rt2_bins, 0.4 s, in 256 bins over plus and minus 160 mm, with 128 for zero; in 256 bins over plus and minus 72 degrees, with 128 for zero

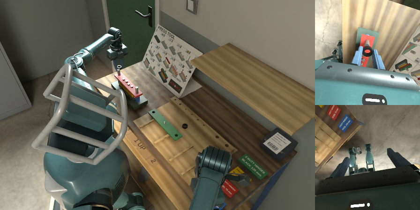R 375 -181 337, 0 0 -100, 0 -100 0, 110. L 142 750 160, 0 0 -100, 88 47 0, 29. Base. Camera 194 -481 1055, 10 70 -71, 99 -14 0

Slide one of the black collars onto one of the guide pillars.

0 128 128 128 128 128 128 0 125 132 124 128 128 128 215 128 128 128
